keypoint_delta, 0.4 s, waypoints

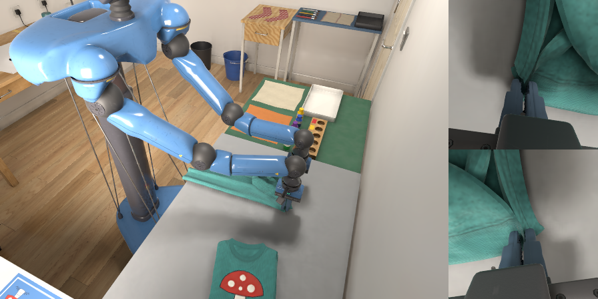R 246 941 687, 1 100 0, 93 -1 -38, 8. L 304 941 829, 1 100 0, -92 1 38, 8. Base. Camera 958, 0 68 73, 100 -1 0

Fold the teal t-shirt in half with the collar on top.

R499503501493499501502499497 L499503501494501502503501498 B500500500
